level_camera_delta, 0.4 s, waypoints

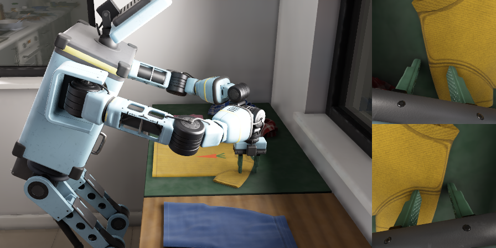R 228 719 1315, -1 100 0, 100 1 5, 45. L 217 714 1575, 1 100 0, -100 1 -5, 45. Base. Camera 1533, 0 38 93, 100 0 0

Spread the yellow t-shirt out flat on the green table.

R500509500500501500499 L500507500500500500500 B500500500
